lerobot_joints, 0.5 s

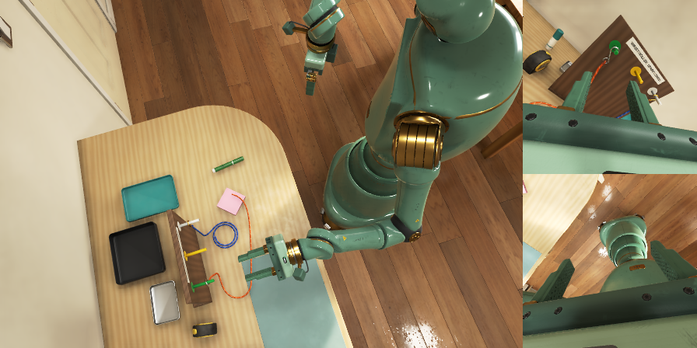R joints 122 2 -86 96 -100 112 -122, 342 65 383, 0 0 -100, 0 -100 0, 110. L joints -14 19 44 120 26 -35 -124, 392 608 234, 84 54 -8, 48 -66 57, 50. Torso joints 354. Base. Camera 283 665 1229, 14 -31 -94, -96 -27 -5
{"right_j1.pos": 121.9, "right_j2.pos": 2.1, "right_j3.pos": -86.5, "right_j4.pos": 95.7, "right_j5.pos": -100.3, "right_j6.pos": 111.7, "right_j7.pos": -121.6, "right_grip.pos": 100, "left_j1.pos": -14.0, "left_j2.pos": 19.0, "left_j3.pos": 43.8, "left_j4.pos": 120.1, "left_j5.pos": 26.3, "left_j6.pos": -34.5, "left_j7.pos": -124.4, "left_grip.pos": 46, "t1.pos": 353.9, "forward.pos": 0.0, "left.pos": 0.0, "turn_left.pos": 0.0}

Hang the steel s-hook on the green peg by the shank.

{"done": true}
